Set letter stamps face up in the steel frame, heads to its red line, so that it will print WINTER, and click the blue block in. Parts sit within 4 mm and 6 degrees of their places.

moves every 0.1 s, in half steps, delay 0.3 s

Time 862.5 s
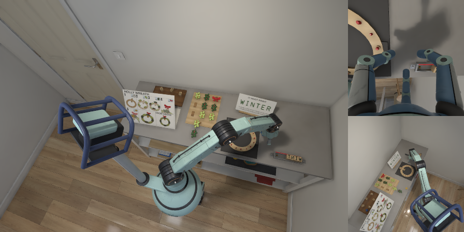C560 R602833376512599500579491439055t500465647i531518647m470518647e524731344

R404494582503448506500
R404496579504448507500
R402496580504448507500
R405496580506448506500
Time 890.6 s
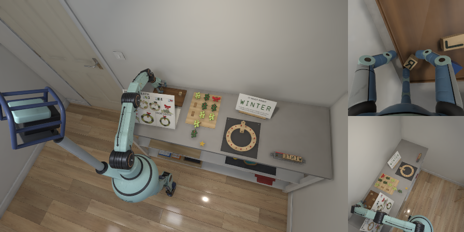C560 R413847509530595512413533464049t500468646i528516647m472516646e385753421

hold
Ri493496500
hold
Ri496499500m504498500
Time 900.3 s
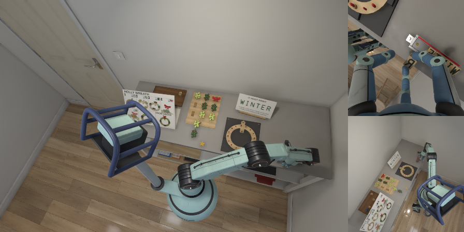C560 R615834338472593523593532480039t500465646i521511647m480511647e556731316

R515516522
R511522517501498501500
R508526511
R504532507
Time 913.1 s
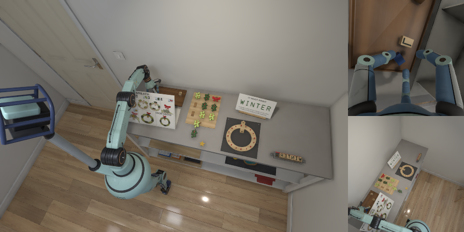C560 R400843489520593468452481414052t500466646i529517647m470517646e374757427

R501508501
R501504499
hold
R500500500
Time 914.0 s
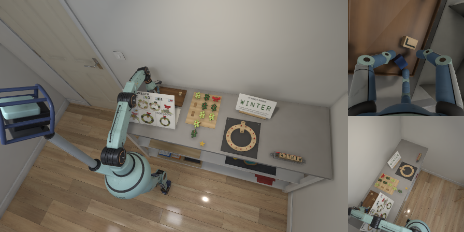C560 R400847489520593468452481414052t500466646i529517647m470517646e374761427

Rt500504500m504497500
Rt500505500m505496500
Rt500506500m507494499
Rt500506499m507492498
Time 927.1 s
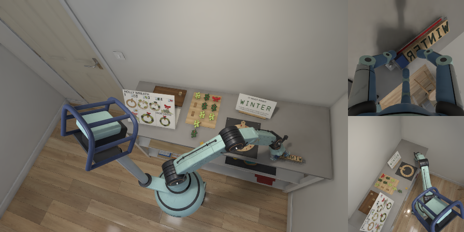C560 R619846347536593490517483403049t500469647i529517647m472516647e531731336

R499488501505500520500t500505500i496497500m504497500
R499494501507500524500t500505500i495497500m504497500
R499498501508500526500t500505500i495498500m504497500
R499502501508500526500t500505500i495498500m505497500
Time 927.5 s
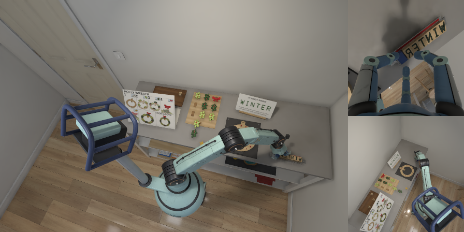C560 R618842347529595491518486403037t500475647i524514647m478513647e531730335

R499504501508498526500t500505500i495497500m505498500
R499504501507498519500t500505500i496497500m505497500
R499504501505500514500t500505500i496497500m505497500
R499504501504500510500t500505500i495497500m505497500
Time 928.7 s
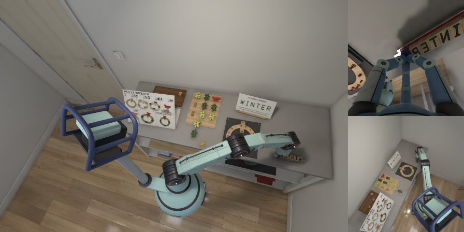C560 R616844348500600500521500402001t500492647i508505647m493504648e539744331

R500508500
R501510501i494496496m507495496
R501512501i494496497
R501516501t500517491i480489487m521488486
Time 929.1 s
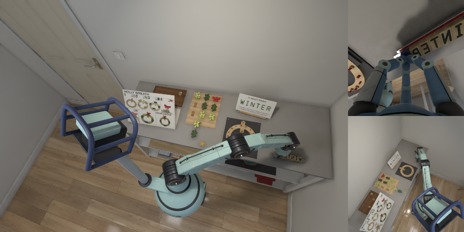C560 R616845348500600500521500402000t500494648i507504647m494504648e539745331

R501522501t500527481i468482472m533481471
R503526500t500532475i463478462m538477461
R503528500
hold
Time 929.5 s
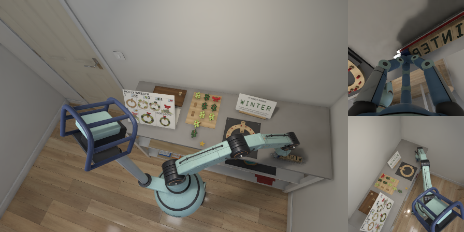C560 R616846348500600500521500402000t500495647i506504647m494504647e539745331

hold
R503512503t500526479i468481468m534480467
R503498503t500507491i487491486m515491486
R504492501500500497500t500484499i511506498m489506498
R500488500500500494500t500481500i521512501m479512500
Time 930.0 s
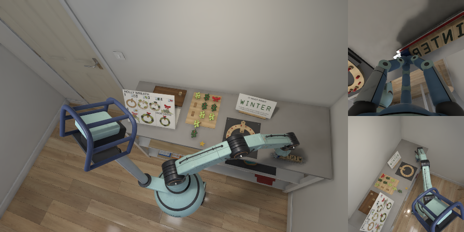C560 R616846348500600500521500402000t500496646i505504646m495504647e539746331

R500490500496500490500t500478502
R501496499495498486500t500486502
R503498500495498480500
R504498499493498479500i502501500
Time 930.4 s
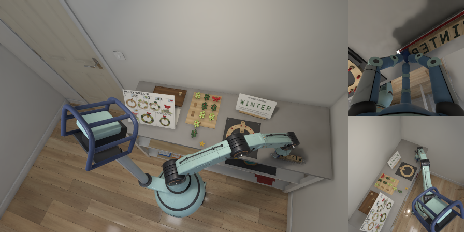C560 R617844348503600500521499402023t500480645i517510645m484509645e538743331

R504500499492498477500
R504504499492498477500
R501504499492498477500
R501504499495498480500
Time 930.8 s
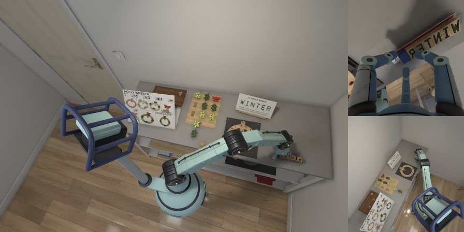C560 R618844348517598495521491403044t500470647i526515647m474515646e535737333

R503504500496498484500
R503504500496498490500
R501506501497498494500
R500508500
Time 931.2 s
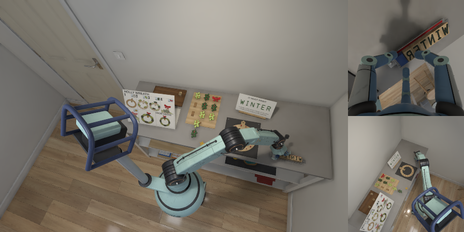C560 R619845348532594491521484404044t500470647i526515647m474515646e532732335

R500508500
R501506499
R500506500
R500508500
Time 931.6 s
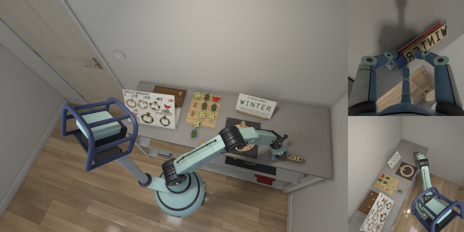C560 R619846348536593490521481404044t500470647i526515647m474515646e531731336

hold
hold
hold
Rt500509500m508495500
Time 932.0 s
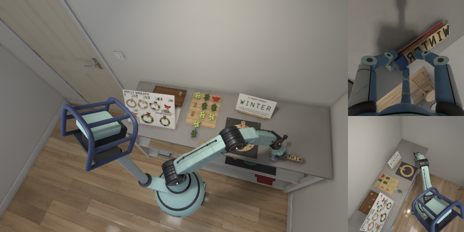C560 R619847348536593490521481404044t500470647i526515647m474515646e532732336

hold
Rm507496500
Rt500504499m508495499
Rt500506499m511493498
Rt500508498m513491497
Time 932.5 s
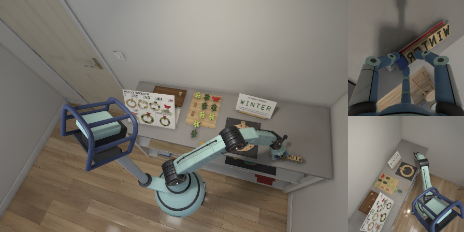C560 R619847348536593490521481404037t500476647i526515647m478513647e532732336

Rt500510497m515490495
Rt500512496m517488492
Rt500513494m515488492
Rt500514493m514487492
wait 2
R501498499
R501496499
hold
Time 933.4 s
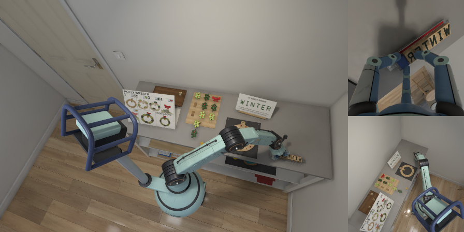C560 R619847348536593490521481404035t500478647i526515647m480513648e532732336

R501494499
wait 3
R503494500
hold
hold
R501496499t500501500m501499499
R501498499t500501500m501500500
Rt500498500i502501500m498501500
Rt500497499i504502500m497502500
R500498500t500489499i509505500m489506499
R500494500t500475498i518511500m480511498
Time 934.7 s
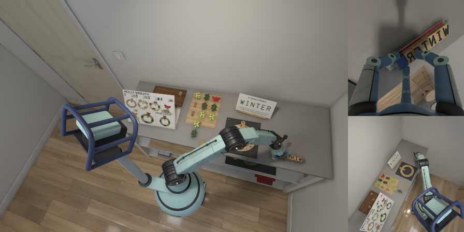C560 R619847348536593490521481404037t500476648i526515647m478513649e532732336

R500476500t500476499i518510500m480511498
R500456500t500485500i511506500m487507499
R497436500i502501499
R497424500
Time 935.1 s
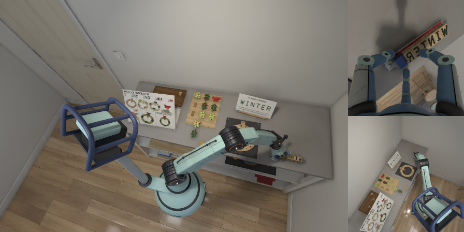C560 R619846347536593490521481404068t500459647i538522647m465521648e531732336

R499424501
R500430500
R499448499
R500466500
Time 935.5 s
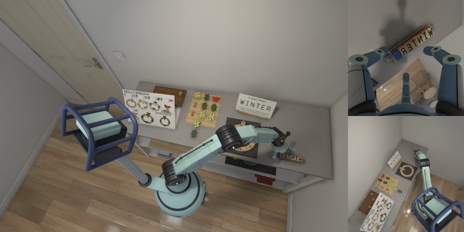C560 R619831348536593490521481404085t500449647i543525646m457525647e527724335

R500484500
hold
hold
hold
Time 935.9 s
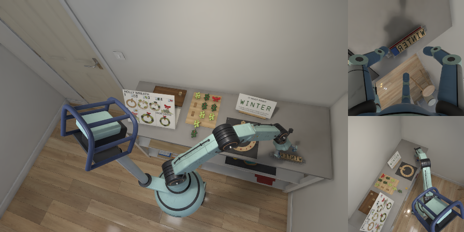C560 R619821348536593490521481404085t500449647i543525646m457525647e523718334

hold
hold
hold
hold
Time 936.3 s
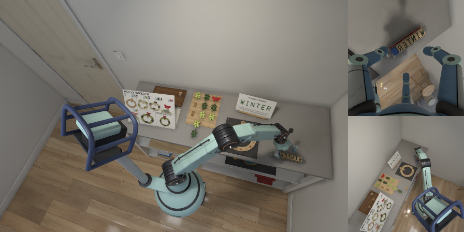C560 R619821347536593490521481404085t500449647i543525646m457525647e523718334

hold
hold
hold
hold
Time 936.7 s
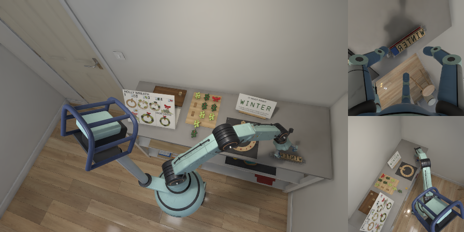C560 R619821348536593490521481404085t500449647i543525646m457525647e523718334

done
